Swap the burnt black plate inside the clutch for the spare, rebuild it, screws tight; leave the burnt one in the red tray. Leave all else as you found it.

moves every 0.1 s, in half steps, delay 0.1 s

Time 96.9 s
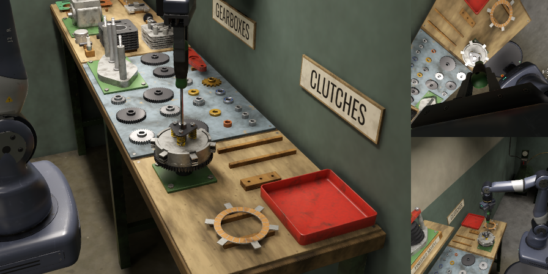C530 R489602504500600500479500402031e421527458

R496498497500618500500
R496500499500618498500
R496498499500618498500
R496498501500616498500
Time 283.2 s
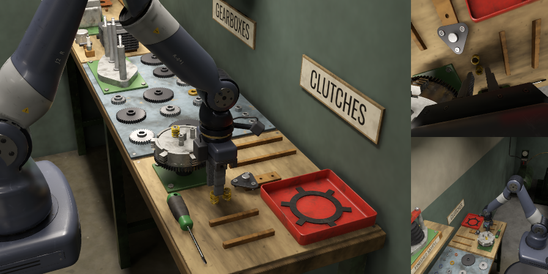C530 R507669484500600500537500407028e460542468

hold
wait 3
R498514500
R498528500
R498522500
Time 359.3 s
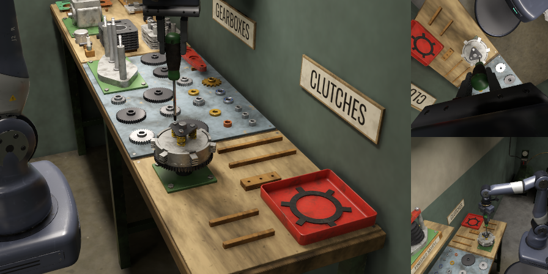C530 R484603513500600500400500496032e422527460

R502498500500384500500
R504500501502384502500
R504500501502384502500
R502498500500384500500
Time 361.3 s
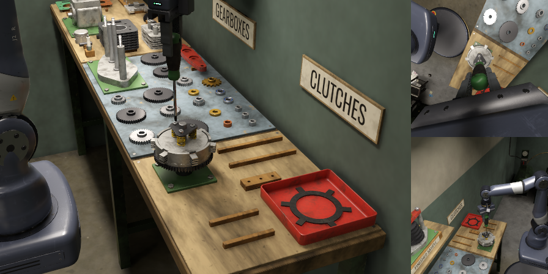C530 R483603515500600500528500596032e422527460

R500510498500484500500
R500508500500546498500
R502502500500594498500
R504502501500614498500
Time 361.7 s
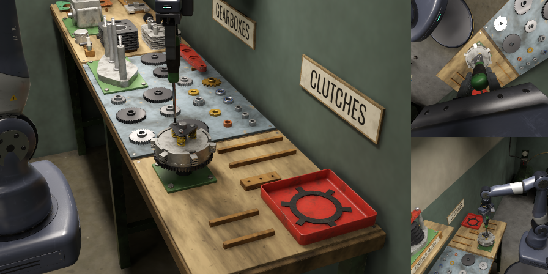C530 R483605514500600500513500599032e422527460

R504502501500620498500
R504502501500620498500
R504502501500620498500
R504502499500620498500
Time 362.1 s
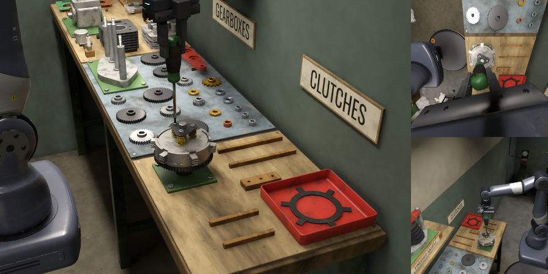C530 R484605515500600500584500554032e422527461

R504502499500620498500
R505502497500620498500
R505502497500620498500
R505502497498618498500
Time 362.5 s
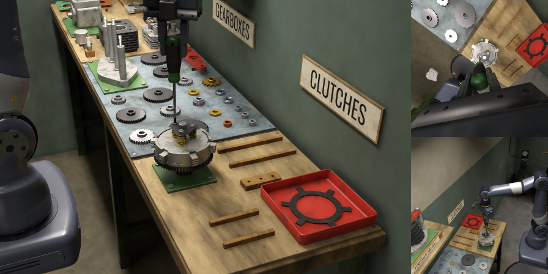C530 R484605515500600500595500468032e423527461

R503502496498620498500
R503502494500620498500
R501502494500620498500
R501502494498620498500
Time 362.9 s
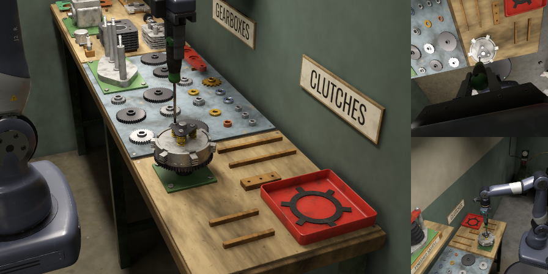C530 R485605514500600500535500406032e423527461

R499502496498620498500
R499502494498620498500
R499502496500620498500
R499502496500620498500
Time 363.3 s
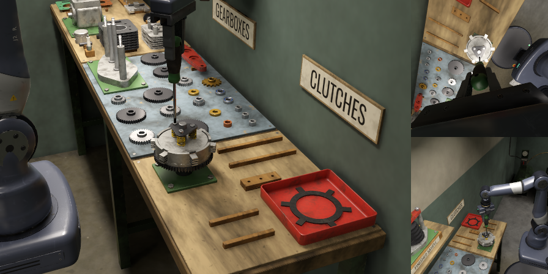C530 R485605514500600500459500409032e423527461

R496502497498618498500
R496502497498620498500
R498502498500612500500
R498502498500570500500
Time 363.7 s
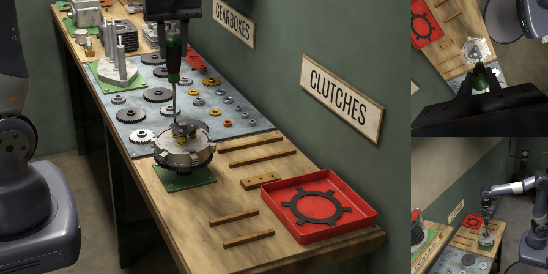C530 R484605513500600500401500486032e422527460

hold
R500502498500506500500
R500502498500502500500
hold
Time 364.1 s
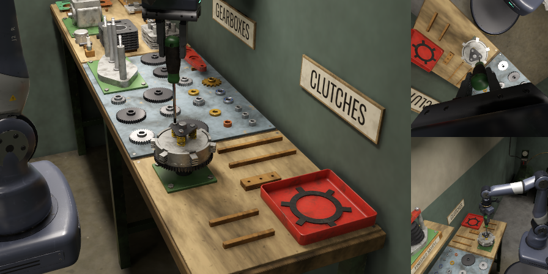C530 R484605513500600500401500516032e422527460

hold
R500494498500494500500
R500486498500480500500
R502488498500442500500
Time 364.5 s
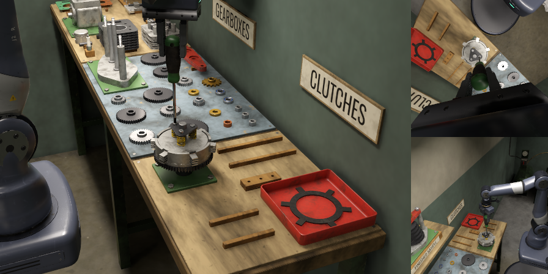C530 R484604513500600500401500513032e422527460

R502494498500404500500
R504498499500388500500
R504498501500384502500
R502500500500384502500
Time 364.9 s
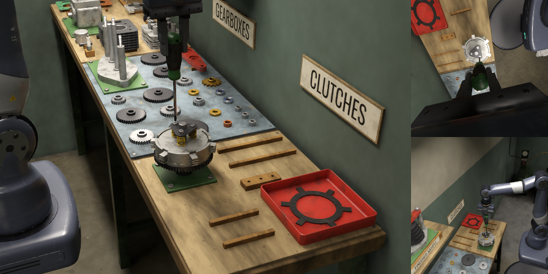C530 R485603513500600500416500446032e422527460

R502500500502384500500
R502500500502384500500
R502500500500382502500
R500498502500384502500
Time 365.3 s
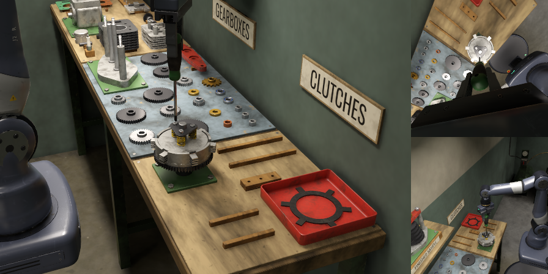C530 R485603514500600500488500401032e422527460

R500498502500382500500
R498500502502384500500
R498500502500382502500
R498498502500382502500
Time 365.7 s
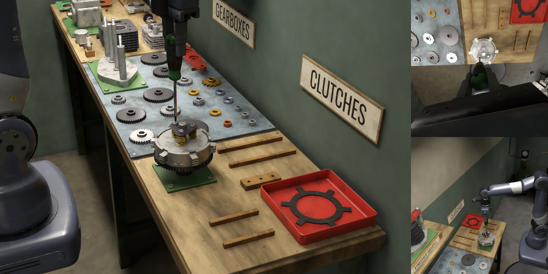C530 R485604515500600500569500428032e423527461

R498498502500382500500
R496500499502384500500
R496500499502384500500
R496498497500384500500
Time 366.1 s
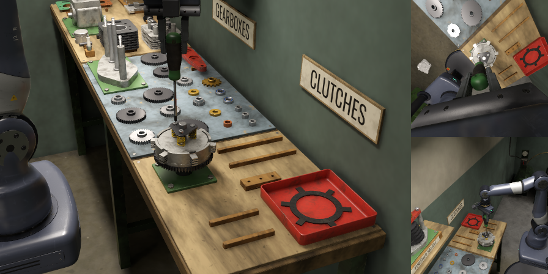C530 R484604515500600500600500508032e423527461

R496498497500382500500
R496500497500384502500
R497500495500384502500
R497498495500382500500
